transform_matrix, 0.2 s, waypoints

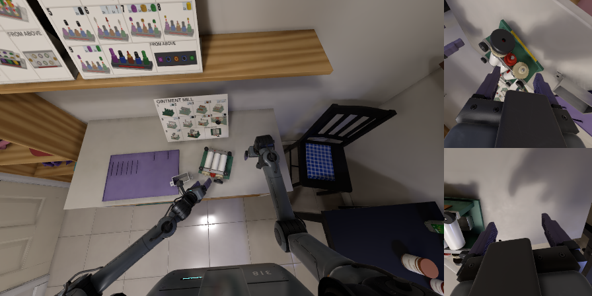R 467 -208 120, 0 0 -100, 0 -100 0, 94. L 338 90 120, 62 -38 -68, -7 84 -54, 70. Base. Camera 216 -4 943, 36 -2 -93, -6 -100 0
right matrix: 1.000 -0.001 0.002 0.467 -0.001 -1.000 0.001 -0.208 0.002 -0.001 -1.000 0.120; gripper: 0.094
left matrix: -0.781 -0.070 0.621 0.338 -0.382 0.840 -0.385 0.090 -0.495 -0.537 -0.683 0.120; gripper: 0.070
base: 0.000 0.000 0.000

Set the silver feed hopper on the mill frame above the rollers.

right matrix: 1.000 -0.001 0.003 0.467 -0.001 -1.000 0.000 -0.208 0.003 0.000 -1.000 0.120
left matrix: -0.695 -0.591 0.409 0.376 -0.657 0.753 -0.029 0.193 -0.291 -0.289 -0.912 0.128
